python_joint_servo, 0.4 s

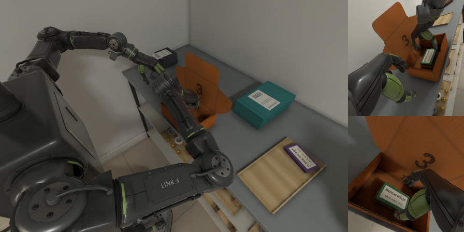R joints 66 15 -71 106 33 -99 74, 483 13 907, 0 1 -100, 100 2 0, 71, tips 15 4 124, 24 90 126, 7 90 125, -10 40 64, -21 39 59. L joints 96 74 -97 120 99 -39 -1, 440 198 975, 6 -25 -97, -70 68 -21, 57, tips 15 -11 125, 24 -83 126, 6 -83 125, -10 -40 66, -22 -40 59. Torso joints 384. Base. Camera 183 -376 1428, 34 56 -75, 81 -58 -7
right.servo_j([1.158, 0.267, -1.239, 1.848, 0.584, -1.730, 1.297])
right.gripper.move(0.071)
right.move_thumb(0.015, 0.004, 0.124)
right.move_index(0.024, 0.090, 0.126)
right.move_middle(0.007, 0.090, 0.125)
right.move_ring(-0.010, 0.040, 0.064)
right.move_little(-0.021, 0.039, 0.059)
left.servo_j([1.673, 1.299, -1.691, 2.093, 1.728, -0.677, -0.014])
left.gripper.move(0.057)
left.move_thumb(0.015, -0.011, 0.125)
left.move_index(0.024, -0.083, 0.126)
left.move_middle(0.006, -0.083, 0.125)
left.move_ring(-0.010, -0.040, 0.066)
left.move_little(-0.022, -0.040, 0.059)
torso.move(0.384)
base.move(0.000, 0.000, 0.000)

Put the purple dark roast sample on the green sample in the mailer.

right.servo_j([1.156, 0.501, -1.118, 2.025, 0.686, -1.783, 1.259])
right.move_thumb(0.015, 0.003, 0.124)
right.move_ring(-0.010, 0.040, 0.065)
right.move_little(-0.021, 0.039, 0.060)
left.servo_j([1.671, 1.299, -1.692, 2.094, 1.725, -0.674, -0.013])
left.move_little(-0.021, -0.040, 0.060)
torso.move(0.385)
